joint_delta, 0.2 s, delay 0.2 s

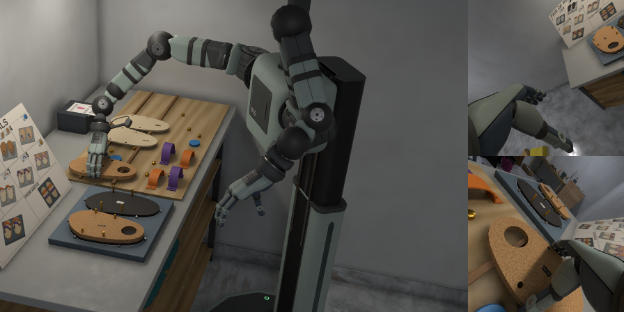R joints 100 30 -2 66 -41 -33 -70, 527 -297 25, -7 4 -100, 42 91 1, 81, tips 13 -26 94, 18 99 98, 3 99 99, -10 101 95. L joints 159 1 -75 134 -57 -13 -44, 327 416 296, -1 -1 -100, -100 -1 1, 81, tips 13 10 103, 18 -89 104, 3 -90 105, -11 -90 102. Torso joints 764. Base. Camera 765 1451 1051, -32 -82 -48, -94 32 9

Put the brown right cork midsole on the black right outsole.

R504499498503501500500500t499517508i500486505m500492503r500497501 L500500501499500500501500 B500500500
